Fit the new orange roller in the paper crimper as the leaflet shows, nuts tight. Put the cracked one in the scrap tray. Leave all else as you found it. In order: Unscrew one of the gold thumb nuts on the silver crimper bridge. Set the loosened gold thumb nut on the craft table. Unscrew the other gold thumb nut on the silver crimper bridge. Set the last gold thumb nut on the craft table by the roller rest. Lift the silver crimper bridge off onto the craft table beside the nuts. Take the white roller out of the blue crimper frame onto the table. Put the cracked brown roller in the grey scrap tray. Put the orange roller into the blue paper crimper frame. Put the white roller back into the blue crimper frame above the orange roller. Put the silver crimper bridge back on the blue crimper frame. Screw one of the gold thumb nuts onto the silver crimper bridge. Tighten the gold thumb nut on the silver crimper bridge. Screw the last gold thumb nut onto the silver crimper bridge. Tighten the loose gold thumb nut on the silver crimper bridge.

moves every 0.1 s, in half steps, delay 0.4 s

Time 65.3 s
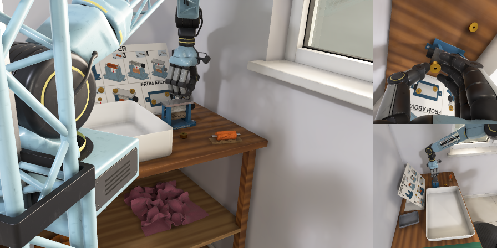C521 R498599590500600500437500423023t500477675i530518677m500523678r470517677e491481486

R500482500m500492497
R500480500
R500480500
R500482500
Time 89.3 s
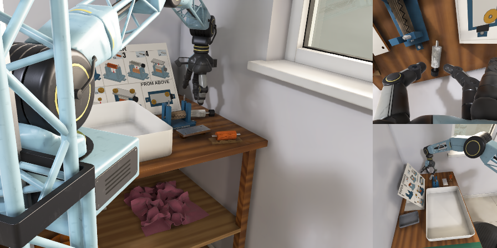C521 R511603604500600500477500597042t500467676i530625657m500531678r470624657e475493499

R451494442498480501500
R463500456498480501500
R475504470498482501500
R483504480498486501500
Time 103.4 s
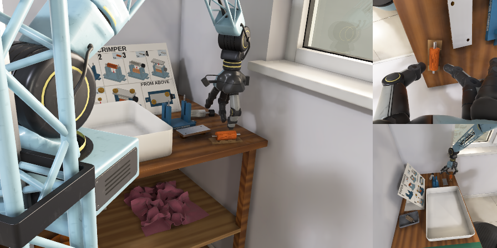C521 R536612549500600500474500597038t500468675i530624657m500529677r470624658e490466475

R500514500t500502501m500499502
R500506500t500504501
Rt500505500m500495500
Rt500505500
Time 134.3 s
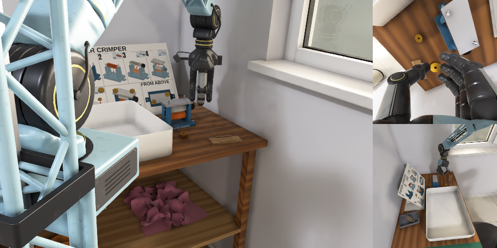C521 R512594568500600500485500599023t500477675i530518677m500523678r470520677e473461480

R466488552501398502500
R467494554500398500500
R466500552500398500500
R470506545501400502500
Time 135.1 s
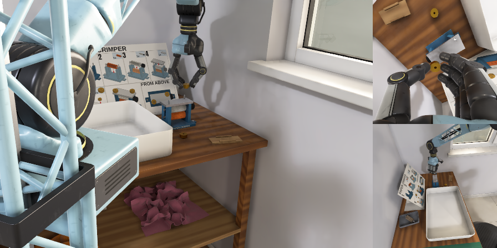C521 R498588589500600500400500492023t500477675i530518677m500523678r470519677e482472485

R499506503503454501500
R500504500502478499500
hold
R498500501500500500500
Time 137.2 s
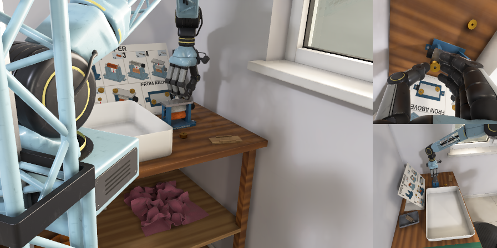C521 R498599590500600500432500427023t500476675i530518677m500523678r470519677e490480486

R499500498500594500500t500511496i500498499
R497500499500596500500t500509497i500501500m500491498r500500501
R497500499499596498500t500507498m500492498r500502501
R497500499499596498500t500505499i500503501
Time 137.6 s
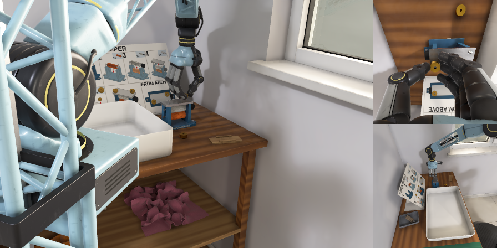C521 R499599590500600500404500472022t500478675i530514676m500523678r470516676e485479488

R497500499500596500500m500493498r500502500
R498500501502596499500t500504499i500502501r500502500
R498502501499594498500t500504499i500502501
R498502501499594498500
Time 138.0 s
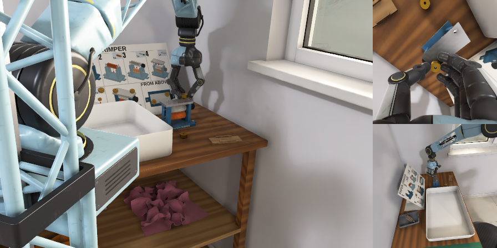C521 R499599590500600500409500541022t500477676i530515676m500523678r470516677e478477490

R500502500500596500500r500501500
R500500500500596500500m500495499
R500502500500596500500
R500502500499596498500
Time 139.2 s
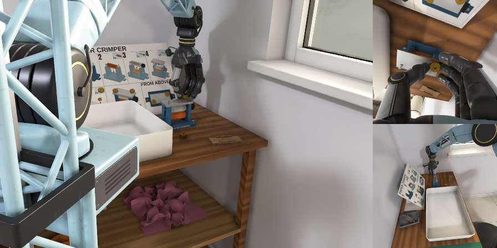C521 R498599590500600500581500558023t500477676i530517677m500523678r470519677e456477496

R503502501499596498500t500509497i500499500m500491498r500499500
R502502499499596498500
R502502499500596500500
R503502501500594500500t500508498
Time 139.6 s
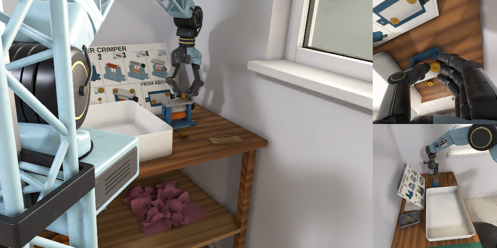C521 R498599591500600500600500493022t500477675i530516677m500523678r470517676e450479498

R502502499499592498500t500507498m500492498
R504502498499588498500t500504499m500495499e467520511
R502504499499578498500t500501500m500499500
R502504499500560500500t500499500i500501500m500501500r500501500
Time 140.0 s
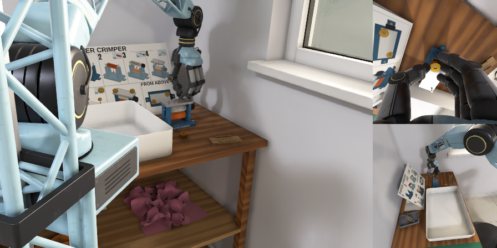C521 R498599591499600500572501430022t500478675i530516677m500523678r470516676e444482500

R502502499500534500500
R504502498500502500500t500499500i500502500r500502500
R502500499500466500500t500499500i500502500m500501500r500502500
R502500499500436500500t500496499i500505500m500504499r500505500
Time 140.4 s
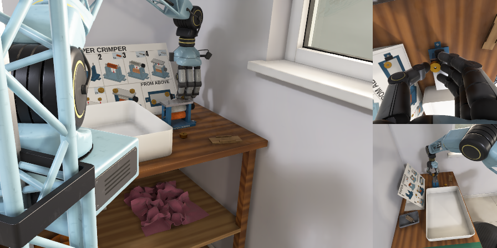C521 R499599591500600500524500403024t500477676i530516677m500524679r470517676e438486502

R500498500500418500500t500493500i500509501m500506500r500508501
R497498499500410500500t500493499i500509501m500503499r500508501
R499500498500408500500t500497500i500507501m500501500r500506501
R500500500501408502500
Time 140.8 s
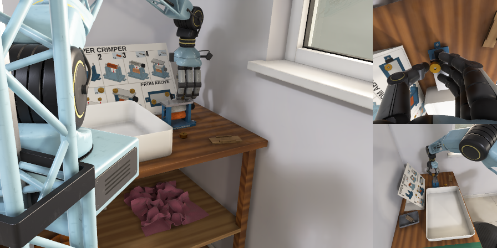C521 R499600591500600500541500409028t500474676i530518677m500526678r470519676e440485502

R500498500501408502500
R500498500501408502500
R499500498500406500500
R500500500500404500500r500501501e526492493
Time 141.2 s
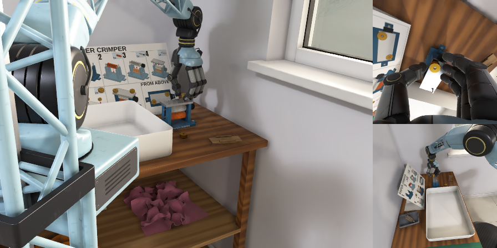C521 R499600591500600500589500454037t500469675i530527678m500529678r470527677e446481500

R500498500500404500500
R500500500501406502500
R500500500499406503500
R502500499498406501500
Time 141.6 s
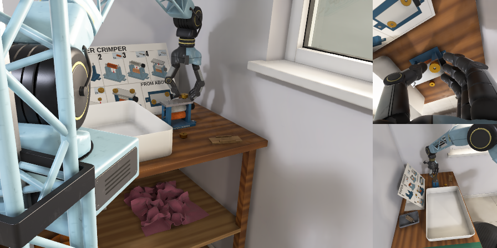C521 R499600591500600500598500521036t500469676i530528678m500529678r470528678e452479498

R500500500500404500500
R499500498501404502500
R501498497501406502500
R500498500500406500500
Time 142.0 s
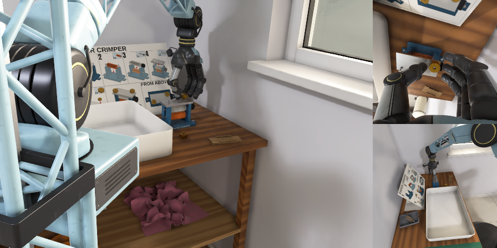C521 R499600591500600500562500579036t500469676i530528678m500529678r470529678e459477496

R498500501500404500500
R500500500500404500500
R502500499498406501500
R500498500498406501500
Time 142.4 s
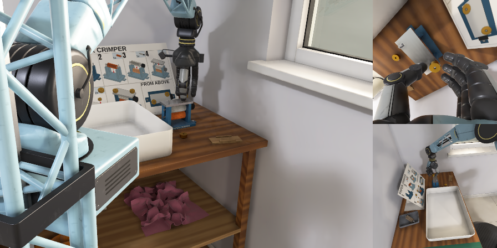C521 R498600590500600500496500600036t500469676i530528678m500529678r470529678e466476493

R500500500501404502500
R499500498501404502500
R501500497500406500500i500501500
R500500500500406500500
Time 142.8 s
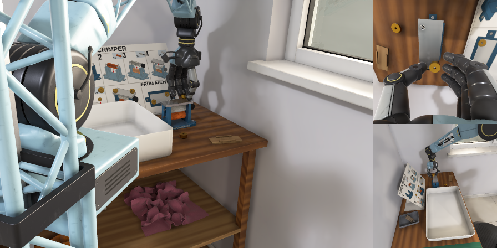C521 R498600590500600499433501574036t500469676i530528678m500529678r470529678e473477491

R500500500500406500500
R500500500500404500500
R500500500498404501500
R500500500499410503500t500503500i500497500m500497500r500496500
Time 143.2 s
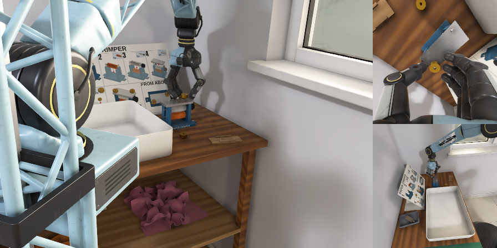C521 R498600590500600500401500513036t500469676i530528678m500529678r470529678e481477489

R500500500501420502500t500504500i500496500m500495500r500494500
R500500500500442500500t500504500i500496500m500495500
R498500501500472500500t500504500i500496500m500495500r500495500
Rt500504500i500496500m500495500r500496500
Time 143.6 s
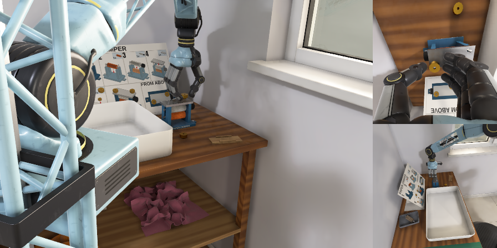C521 R498600590500600500415500447035t500470676i530528678m500528678r470528678e488480487

Rt500504500i500496500
Rt500504499i500499500m500498499r500497499
R500500500500516500500t500513495i500495498m500493497r500493497
R499500498500544500500t500521491i500491497m500488496r500489496
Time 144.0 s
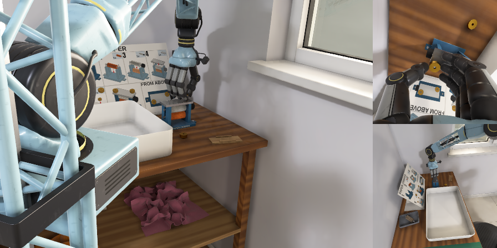C521 R498600590500600500432500427025t500474676i530523678m500523678r470521678e490481486

R499500498500570500500t500518492i500493497m500489496r500492497
R499498498500586500500t500517494i500495499m500487497r500495499
R496498497500594500500t500514495i500499500m500488496r500499500
R496498497499598498500t500512496r500501501
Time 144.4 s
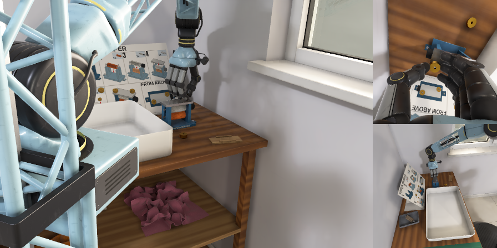C521 R498600590500600500422500437022t500477675i530518676m500522678r470514676e489480487

R496500497499598498500t500510497i500502501m500490497r500502501e456488512
R497500499500596500500t500508497i500503501m500491498r500503501
R497500499500596500500t500507498r500503501
R496500500499596498500t500506498i500503501m500492498
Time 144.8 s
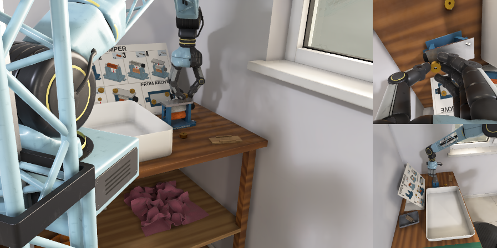C521 R499600590500600500400500497022t500478675i530513675m500523678r470510675e483478488

R496500500499596498500m500491498r500502501
R498500501500598500500t500506498m500492498
R498500501500598500500m500493498
R498500501499596498500t500506498r500501500
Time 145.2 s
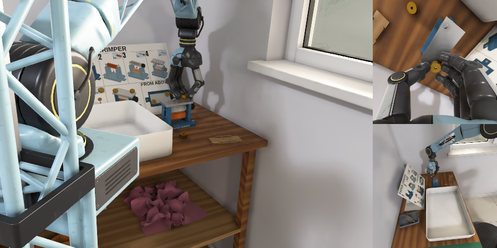C521 R499600590500600500422500562022t500477675i530516676m500523678r470513676e475477491

R498500501499596498500
R498502501499596498500
R498502501500596500500
R500500500500596500500
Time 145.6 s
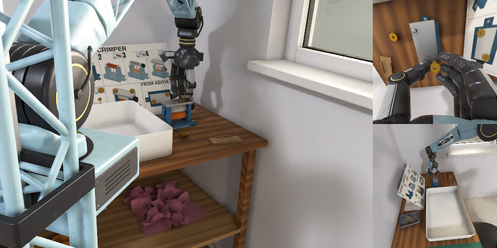C521 R499600590500600500481500598023t500477675i530517677m500523678r470514677e468476493

R500500500499596498500t500508498
R499502503499594498500i500499500m500492498r500499500
R501502502501594497500
R501502502502596499500e459510513
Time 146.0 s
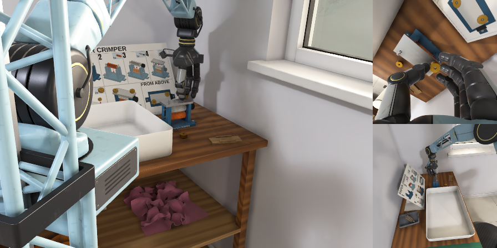C521 R499600590499600500549500587023t500477675i530517677m500523678r470515677e462477495

R501502502500596500500
R501502502499596498500t500506498i500501500m500494498r500501500
R503502501499596498500t500505498
R503502501499596498500t500504499i500502501
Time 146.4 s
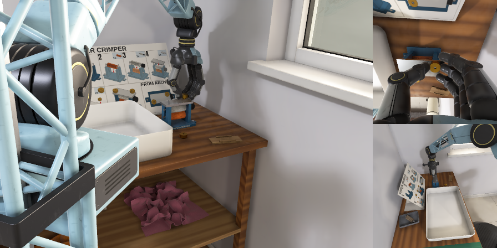C521 R498600590500600500593500536023t500477676i530517677m500523678r470514677e454478497

R503502501500594500500r500501501
R502502499500594500500t500505498m500493498
R502502499499594498500t500506498
R502502499499592498500t500505499m500494499
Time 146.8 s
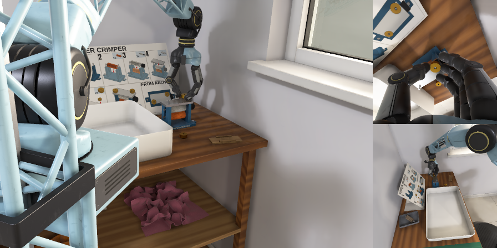C521 R499600591500600500594500467023t500477676i530518677m500523678r470515677e447481499

R502502499499584498500t500502500m500497500
R502502499500572500500t500499500m500500499
R502504499500546500500i500501500m500501500r500501500
R502502499500520500500t500499500
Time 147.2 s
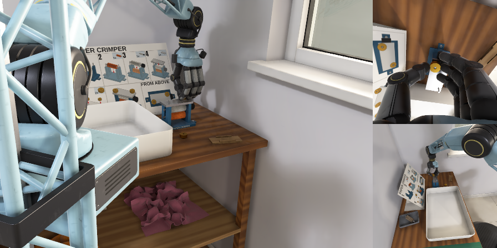C521 R499600591500600500552500415023t500477676i530519677m500523678r470516678e441484501

R502500499500484500500t500499500i500502500m500501500r500502500
R500502500500450500500t500498500i500503500m500503500r500503500
R500502500500424500500t500494500i500507500m500507500r500508500
R500500500500412500500t500493499i500507500m500508500r500510500e520488494
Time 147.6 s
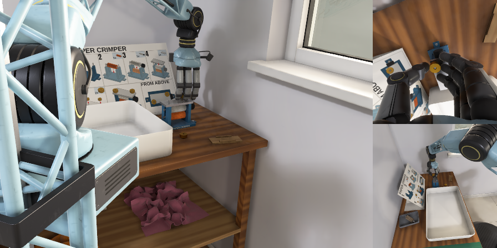C521 R499600591500600500519500402026t500475676i530519678m500524678r470516678e439486502

R500500500500408500500t500496499i500506500m500508500r500509500
R500500500501408502500t500499500m500504500
R500500500501408502500
R502500499501408502500m500500501
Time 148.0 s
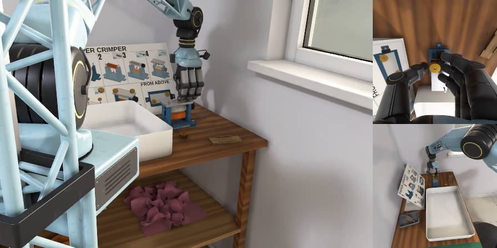C521 R499600591500600500562500421035t500470676i530525678m500529678r470523678e442484501

R498500501501406502500
R500498500501406502500m500497500
R502498499500406500500m500496500
R501500497500404500500
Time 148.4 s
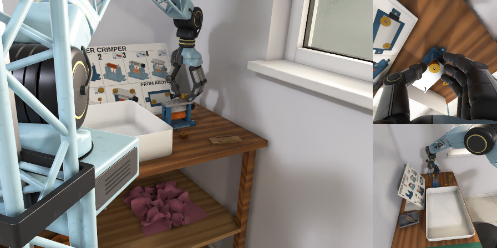C521 R499600591500600500597500477040t500469676i530528678m500533678r470528678e448481499

R501500497500404500500
R500500500501404502500
R498500501499404503500
R501500497500406500500
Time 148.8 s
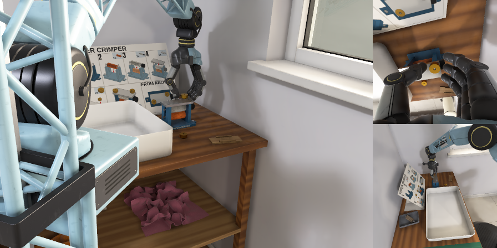C521 R499600591500600500589500545037t500469676i530528678m500529678r470528677e455478497

R500500500500406500500
R499500498500404500500e528498492
R503500501500404500500
R500498500501406502500
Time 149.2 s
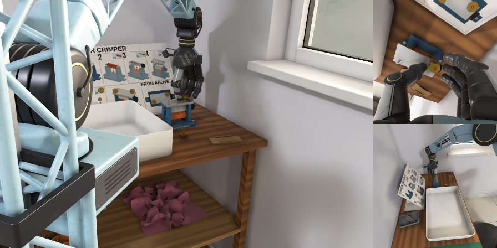C521 R499600591500600500539500592036t500469676i530528678m500529678r470528677e462477495

R500498500501406502500
R502500499500404500500
R498500501500404500500
R498500501498406501500
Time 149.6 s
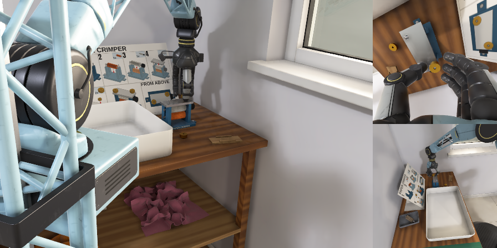C521 R498600590500600500471500596036t500469676i530528678m500529678r470528677e469476493

R502498499498406501500
R500500500500404500500
R500500500501404502500
R500500500501406502500
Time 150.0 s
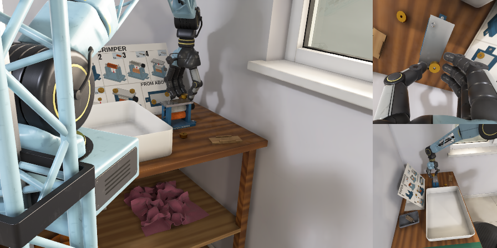C521 R498600591500600500416500554036t500469676i530528678m500529678r470528677e476477491

R500500500500406500500
R499500498500406500500t500502500i500499501m500497500r500500501
R500500500500414500500t500505500i500496501m500494500r500496501
R502500499500428500500
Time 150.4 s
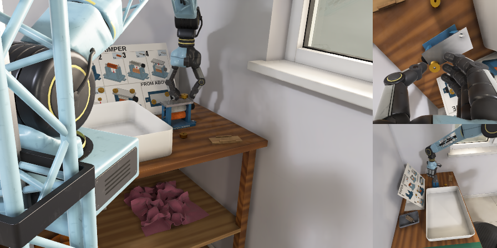C521 R498600590500600500401500487036t500469676i530528678m500529678r470528677e483478488

R500500500500458500500t500505500i500494500m500494500r500495500
Rt500505500i500495500r500494500
Rt500503499i500498499m500497499r500498499
Rt500511496i500495498m500493497r500495498
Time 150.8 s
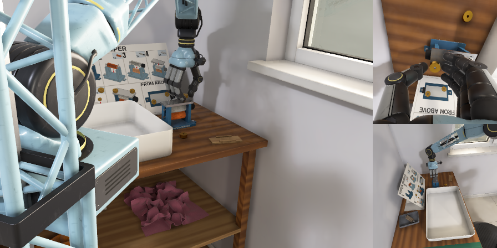C521 R498600590500600500427500432028t500473676i530525679m500524679r470526678e489480487

R500500500500504500500t500518493i500492497m500489496r500492497
R500500500500528500500t500516494r500493498
R499500498500558500500t500516494i500494498m500487496r500494498
R499500498500580500500t500514495r500497499
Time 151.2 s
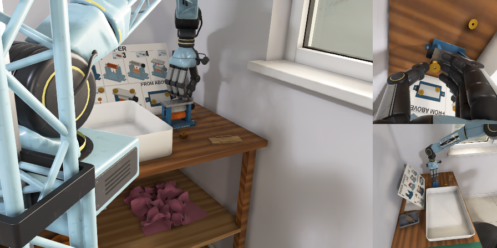C521 R498600590500600500431500427023t500476675i530521678m500523678r470521677e490481486

R497500499500592500500t500511496i500499500m500489497r500500501
R497500499500596500500t500509497i500501501
R497500499500596500500t500508497i500502501m500490497r500502501
R497500499499596498500t500507498i500503501m500491498r500502500
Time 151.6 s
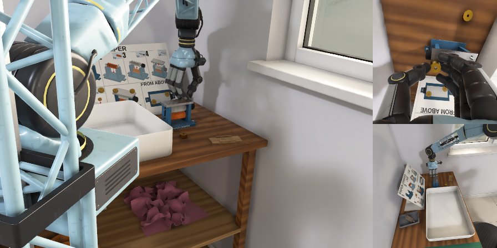C521 R499600591500600500410500455022t500478675i530513675m500523678r470513675e487480488

R497500499499596498500t500505498i500503501m500492498r500503500
R496500502501596497500
R498500501502596499500m500491498r500502501
R498500501500596500500t500507497r500500501
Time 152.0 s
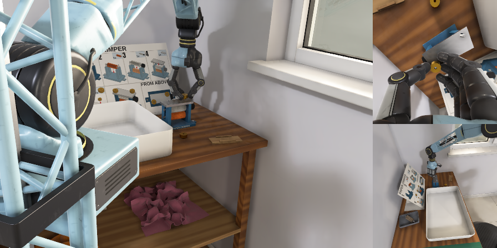C521 R499600590500600500403500523022t500478675i530514676m500524679r470515676e480478489

R498500501500596500500t500510497i500499500m500491498r500499500
R498500501499596498500e457500513
R498500501499596498500
R499500503500596500500t500509497
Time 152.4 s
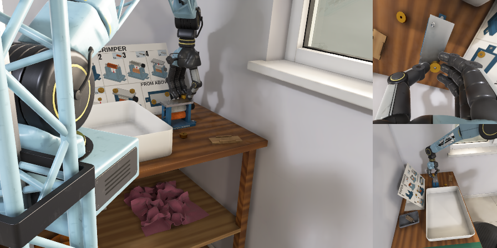C521 R499600590500600500441500581023t500477675i530516677m500522679r470518677e473477491

R501500502500596500500t500508497i500501500m500492497
R501502502500596500500t500507498m500493498r500501500
R499502503499594498500
R501500502499594498500
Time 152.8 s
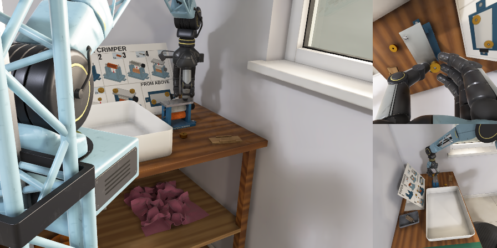C521 R499600590500600500507500600022t500477675i530515677m500522679r470516677e465477494

R501502502499596498500t500508498
R501502502501596497500
R501502502501596497500
R501502502500596500500t500508497
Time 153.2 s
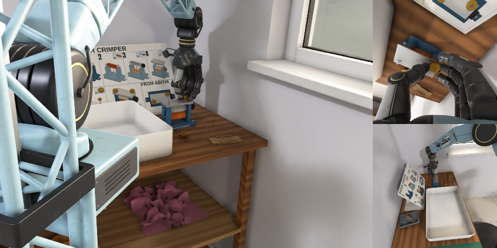C521 R499600590500600500569501572023t500476676i530516677m500522679r470517677e459478496

R501502502500596500500e464516512
R503502501499594498500t500507498
R502502499499594498500t500507498
R502504495500596500500t500507498
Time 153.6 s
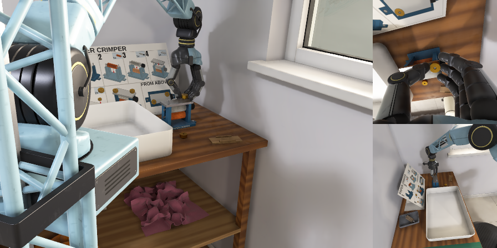C521 R498600591500600500600500510023t500477676i530516677m500522679r470517677e452479498

R499504489498596501500t500500501i500504501m500495498r500503501
R491504487496596502500m500494498
R485504485496592502500t500496500i500507501m500498498r500506501
R475502486496582505500t500493500i500508501m500504498r500508501
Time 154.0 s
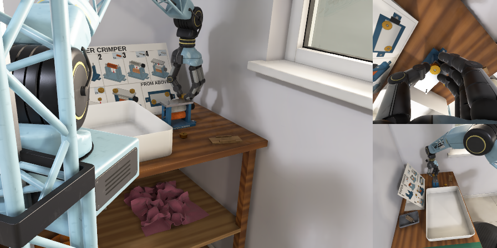C521 R500600592501600501583500445024t500477675i530516677m500525680r470517677e445483500

R467502488496564505500t500492500i500508501m500509499r500510502
R482502496498538501500m500510500r500509501
R500504500498504501500t500497500i500503500m500505500r500504500
R510504497498466501500m500502501r500501500
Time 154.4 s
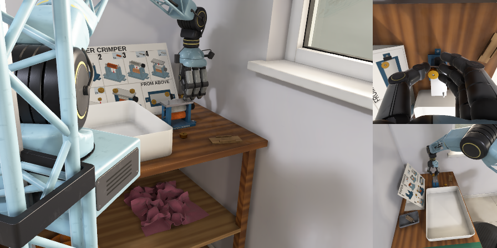C521 R501600591500600501534501406022t500475676i530523678m500520677r470522677e441486502

R509502495500436500500i500502500m500499501
R505502497501416502500
R502502499501408502500e524486494
R501502502501406502500
